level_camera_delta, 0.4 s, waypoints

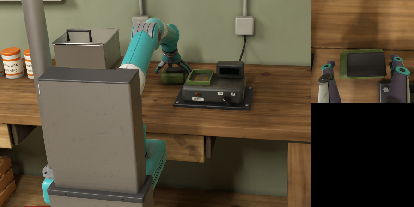R 32 749 1970, 8 85 53, 99 0 -15, 106, tips 0 -68 120, 10 67 121, -10 67 121. Camera 795, -2 41 91, 100 6 0

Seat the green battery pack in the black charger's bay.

R500504502501500499500t500504502i500490502m500490502
